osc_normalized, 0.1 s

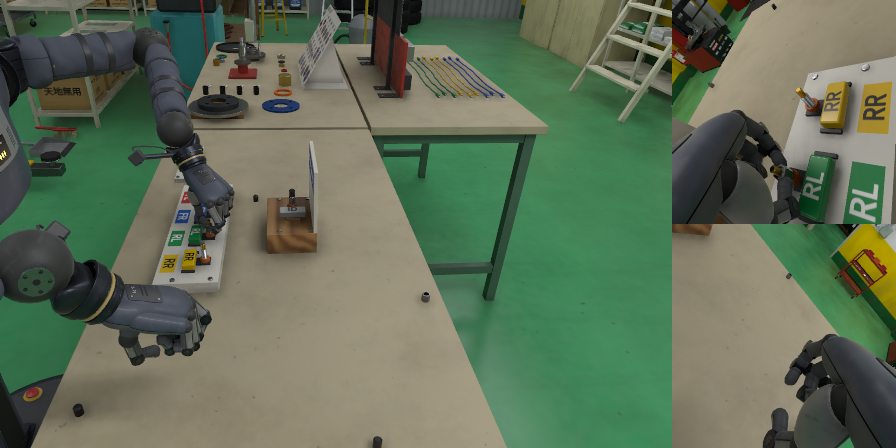R 399 -419 124, 6 1 -100, 96 26 6, 15, tips 17 26 106, 17 68 108, 7 44 74, -10 40 66, -21 39 59. L 455 5 40, 3 -4 -100, -54 84 -5, 3, tips 17 -33 106, 18 -58 108, 7 -45 63, -10 -43 56, -22 -42 51. Base. Camera 475 -926 621, 22 82 -52, 97 -24 3

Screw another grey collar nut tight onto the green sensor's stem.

[0.000, 0.000, 0.000, 0.000, 0.000, 0.000, 0.70, 0.000, 0.000, 0.000, 0.000, 0.000, 0.000, 0.000, 0.000, 0.000, 0.000, 0.000, 0.000, 0.000, 0.000, 0.000, 0.003, -0.003, -0.001, -0.005, 0.006, -0.133, 1.00, 0.000, 0.000, 0.000, 0.000, 0.000, 0.000, 0.000, 0.000, 0.000, 0.000, 0.000, 0.000, 0.000, 0.000, 0.000, 0.000, 0.000, 0.000]
